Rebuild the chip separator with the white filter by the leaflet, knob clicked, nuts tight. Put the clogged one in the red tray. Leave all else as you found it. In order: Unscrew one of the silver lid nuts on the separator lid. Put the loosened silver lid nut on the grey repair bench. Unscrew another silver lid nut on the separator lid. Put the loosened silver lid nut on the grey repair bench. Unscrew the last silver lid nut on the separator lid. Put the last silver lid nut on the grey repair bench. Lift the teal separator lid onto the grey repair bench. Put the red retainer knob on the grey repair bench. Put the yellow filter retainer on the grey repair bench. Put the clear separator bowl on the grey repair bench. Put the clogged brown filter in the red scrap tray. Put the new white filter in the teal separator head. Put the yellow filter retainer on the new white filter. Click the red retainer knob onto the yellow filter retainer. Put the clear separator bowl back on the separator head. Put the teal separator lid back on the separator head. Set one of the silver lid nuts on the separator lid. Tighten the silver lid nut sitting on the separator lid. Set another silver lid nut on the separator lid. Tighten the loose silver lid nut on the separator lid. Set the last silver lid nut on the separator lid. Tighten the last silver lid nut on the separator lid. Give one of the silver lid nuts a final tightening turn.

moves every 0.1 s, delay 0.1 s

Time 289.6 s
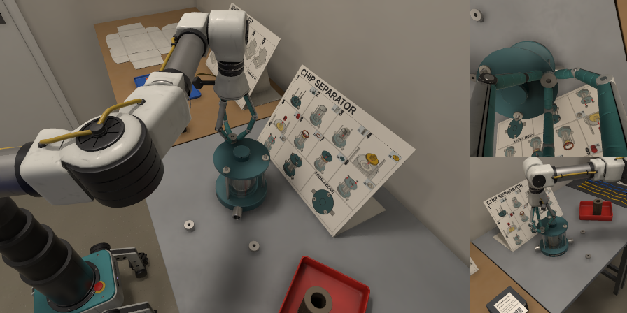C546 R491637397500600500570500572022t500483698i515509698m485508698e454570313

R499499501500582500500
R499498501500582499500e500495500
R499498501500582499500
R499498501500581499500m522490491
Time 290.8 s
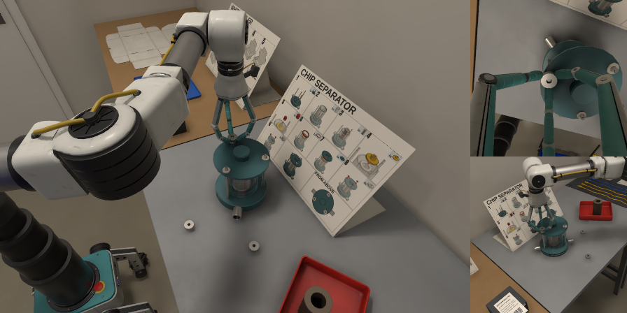C546 R491638397500600500522500402022t500483698i516509699m485509698e454567313

Ri478487490m521487491
R499498500500500500500t500511497i483490494m516490494
Rt500504499i494497498m505497498
Rt500499500i500501500m500501500
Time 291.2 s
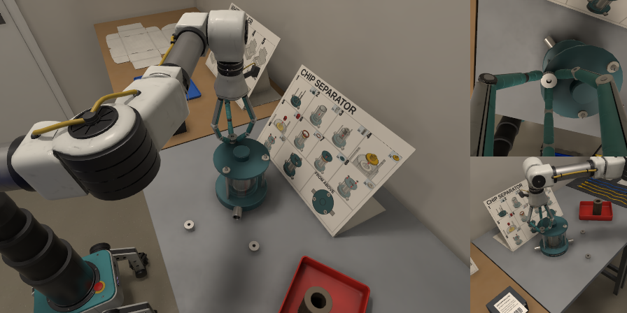C546 R491637397500600500521500402024t500482698i517510699m484510699e454567313

Rt500499500i501501500m499501500
Rt500498500i501501500m499501500
Rt500498500i502501500m499501500
Rt500498500m498501500
Rm499501500
R499498501t500498500i502501500m498501500
R498490501t500498501i502501500m498501500
R499480499500498500500t500497501i502501500m498501500
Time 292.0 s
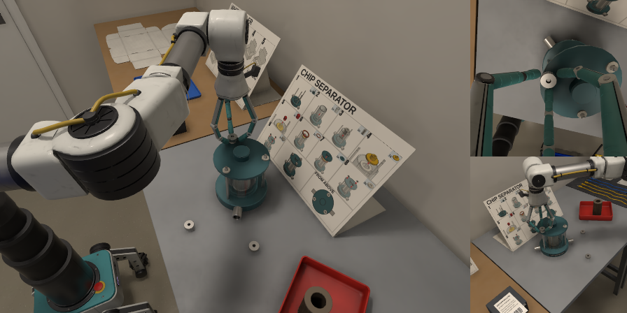C546 R491636397500600500521500402033t500477699i520512699m480512699e454566313

R500469492500490500500m498501501e497486492
R502465481500479500500e497484484
R506471464500467500500
R509482449500459500500
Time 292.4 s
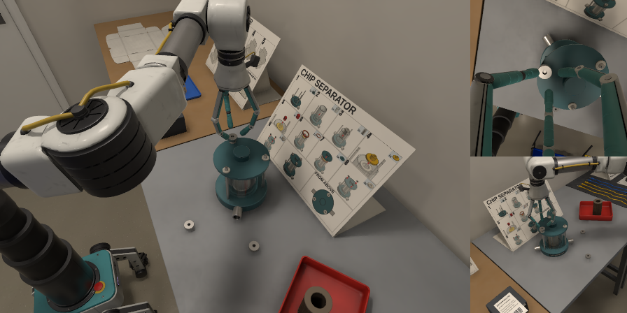C546 R493627390500600500543500410036t500476699i521512699m478513700e453562309

R513492437500455500500
R514496432500453500500
R514498431499453500500
R513498432499452500500e489506449
